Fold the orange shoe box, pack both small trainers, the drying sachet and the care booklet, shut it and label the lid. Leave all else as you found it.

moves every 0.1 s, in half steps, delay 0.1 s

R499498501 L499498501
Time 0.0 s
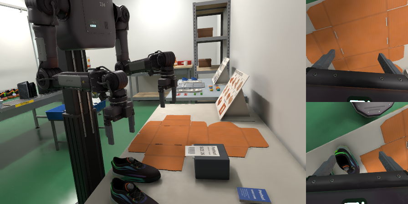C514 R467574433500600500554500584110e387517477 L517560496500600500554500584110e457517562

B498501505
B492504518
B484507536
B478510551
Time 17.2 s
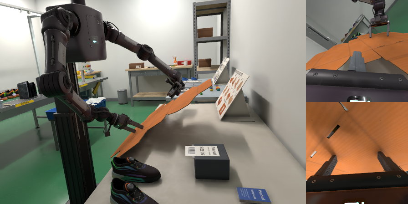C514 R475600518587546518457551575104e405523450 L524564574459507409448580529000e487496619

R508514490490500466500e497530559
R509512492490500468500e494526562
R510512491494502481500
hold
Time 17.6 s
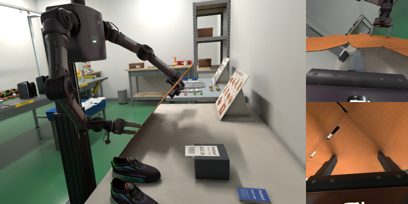C514 R474600519596523518471564571104e404528460 L524564574459507409448580529000e487496619

hold
hold
hold
hold
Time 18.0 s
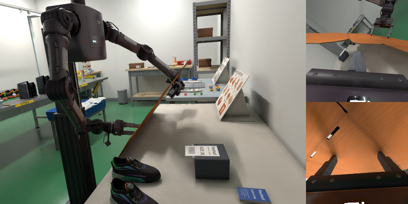C514 R474600519596522518471564572104e403528460 L524564574459507409448580529000e487496619

L501502499
hold
hold
hold
L493500469
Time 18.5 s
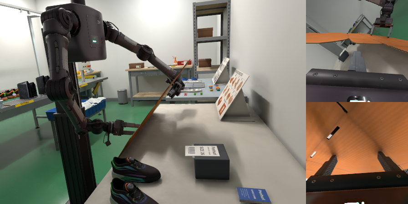C514 R474600519596522518471564572104e403528460 L524564574459507409448580529000e487496618

L486502437
R517512489 L484502426
L486500429
R517512489497502506500 L487502436
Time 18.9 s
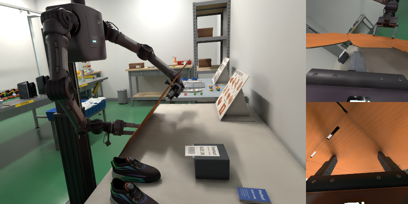C514 R474600519596522518471564572104e403528460 L521564560459507409448580529000e488495618

R520514490499502511500 L491504446500500497500
R522516488503502521500 L497506467499500493500
R522518488504502531500 L505508487498500491500
R522520488505500536500 L510514496498500489500
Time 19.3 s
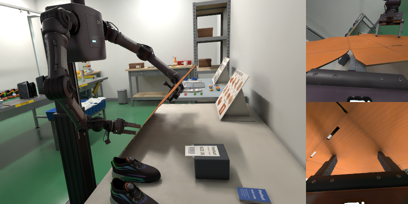C514 R474600519593532520464558573104e404526456 L520565552460508409450582529000e488496617

R522522488507500537500 L510518496496500484500
R520522490508500539500 L510520496494500481500
R517524489511500539500e526468457 L509524495492500480500
R517526489512498540500 L507528496494502478500
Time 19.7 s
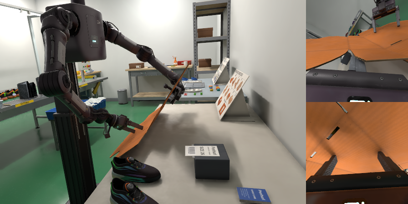C514 R475600518580555523450540577104e408518443 L522570552461510408463590525000e487499613

R516526491512498540500 L503530497494502478500
R513528491514498539500 L497532500493500477500
R512528492514498536500 L493536501493500477500
R509528492514498536500 L490536504494500478500
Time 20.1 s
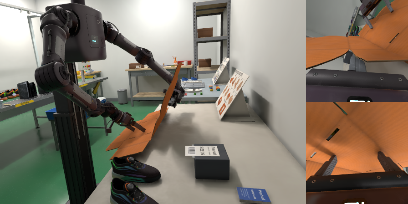C514 R476601518563571531441518579104e411511435 L522577552463512408480596521000e485504608

R506528492515498532500 L480536505494500481500
R505528490516498515500 L468526510496500487500
R503526492514498498500 L457514512500500492500
R500526492509500492500 L455506513509498489500
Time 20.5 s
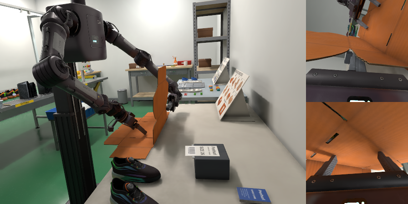C514 R476601518555572543438500579104e411507432 L517583553465514407490598519000e482505614

R500528492503500494500 L454506512518498484500
R499528493500500500500 L458508514522496480500
L458512514526496479500
L455518513528494477500
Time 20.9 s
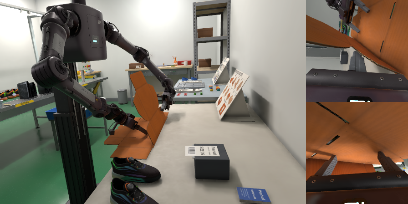C514 R478601518559567546439500579104e410508432 L508584555472533410503594534000e477498635

L457520515526494479500
R487528495 L471514510516496488500
hold
hold
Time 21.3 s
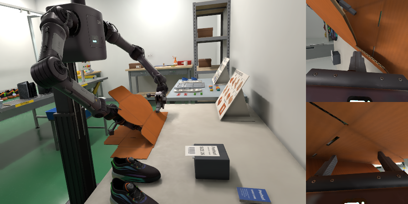C514 R478601518559567546439500579104e410508432 L503587556479546414511589545000e471496644

hold
L519496539493500507500
L542492573488498511500
L561502561493490501500
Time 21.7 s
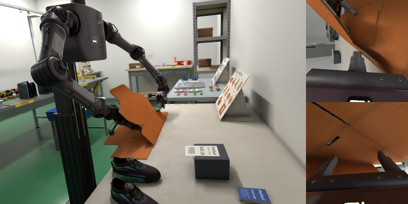C514 R478601517559567546439500579104e410508432 L507586564478541412507591541000e472495643

L570516526502486490500
L571522501512486486500
L561518490519484485500
L504508496523484484500
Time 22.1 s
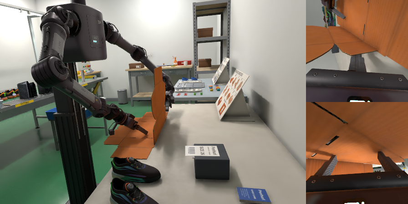C514 R478601518559567546439500579104e410508432 L522590567491548413510587548000e474497640

L448496502526486484500
L427484480528490486500
L433480447529494487500
L459490416527496491500
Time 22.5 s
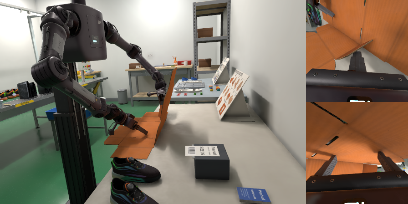C514 R478601518559567545439500579104e410508432 L512589564503564423514576564000e465493651

L483506402526498493500
L505526401524500494500
L514540414521502497500
L517542439514502498500
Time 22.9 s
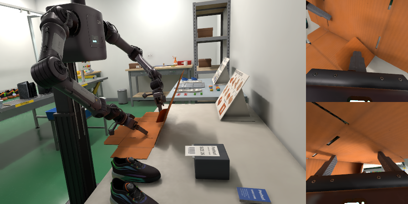C514 R478601518559567546439500579104e410508432 L510593542507578438517560578000e471500640

L514532468506500497500
hold
L497498508500498497500
L486474535500496494500
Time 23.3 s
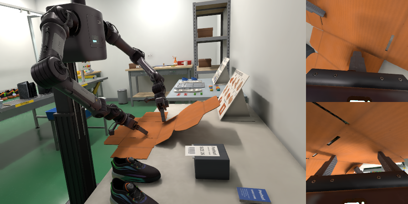C514 R478601518559567546439500579104e410508432 L511596538509580440518558580000e472503636

L479454563500494492500e473456571
R487526495494500508500 L483454580499492487500e465446578
R487524495491498511500 L488466584501490483500
R489516497486498518500 L462480562504490483500
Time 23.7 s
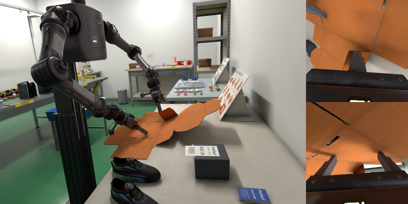C514 R478601518557568545438500579104e410508432 L508587554520579442518555581000e464493652

R490506495482498525506 L432486535505490485500
R492500494482502527500 L420490516505492487500
R496494490486510526500 L425492509505494487500
R502494482490520522500e521496502 L436496507503494489500
